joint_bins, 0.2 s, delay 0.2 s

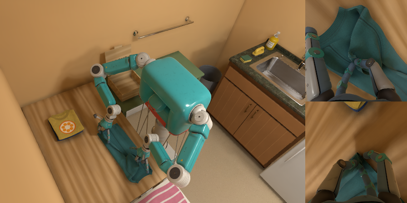R joints 58 44 -87 115 -149 75 96, 425 -161 28, 46 0 -89, -89 3 -46, 1, tips 0 -4 121, 31 0 123, 0 10 123, -97 0 107. L joints 63 42 -96 128 -144 82 109, 328 150 35, 34 0 -94, 94 0 34, 0, tips 0 3 121, 97 0 108, 0 -10 122, -97 0 107. Torso joints 479. Base. Camera 783 604 1374, -47 -46 -76, -80 59 14

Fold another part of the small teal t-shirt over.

128 128 128 128 128 128 128 59 128 123 129 128 128 128 128 129 128 128 128 128 128 128 128 128 128 128 128 0 128 128 128 128 128 128 128 128 128 128 128 128 128 128 128 128
